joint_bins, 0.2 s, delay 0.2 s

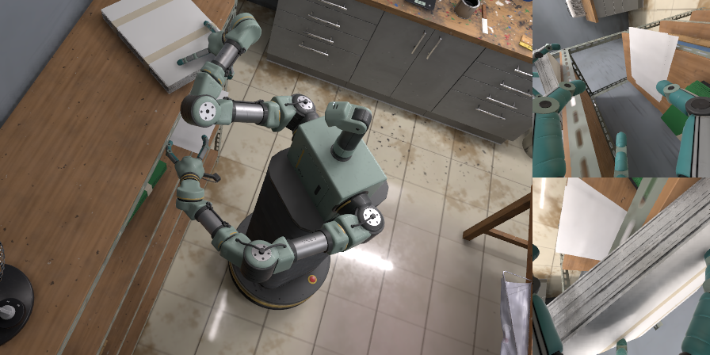R joints 109 4 47 131 30 138 38, 252 -520 1203, 37 -41 -83, 55 -63 55, 142, tips 0 -109 127, 93 59 129, -97 57 127. L joints 100 1 -103 81 -24 41 106, 410 -269 1089, -34 -85 -40, -4 44 -90, 111, tips 0 63 147, 55 -32 147, -56 -32 147. Torso joints 498. Camera 685 404 2428, -31 -32 -89, -88 45 15

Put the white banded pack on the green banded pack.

125 117 122 133 121 129 134 255 128 128 128 128 127 128 128 128 128 128 128 128 128 128 128 128 199 128 128 128 128 128 128 128 128 128 128
